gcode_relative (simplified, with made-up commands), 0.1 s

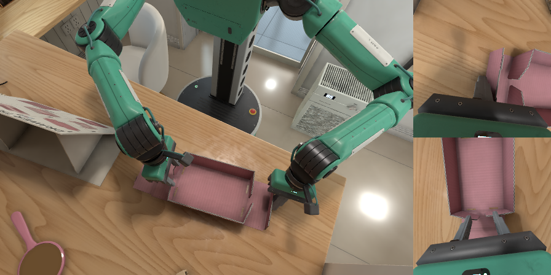R 658 158 68, -7 23 -97, 95 32 1, 50. L 587 449 16, 40 -7 -91, 21 -96 17, 0. Base. Camera 806 335 707, -41 -21 -89, -48 88 2

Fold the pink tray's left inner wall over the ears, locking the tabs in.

T1 G91 G1 X0.0 Y0.0 Z0.0 A0.0 B0.0 C0.0 S52.1
T2 G91 G1 X0.1 Y-1.0 Z7.1 A0.0 B0.0 C0.0 S0.3
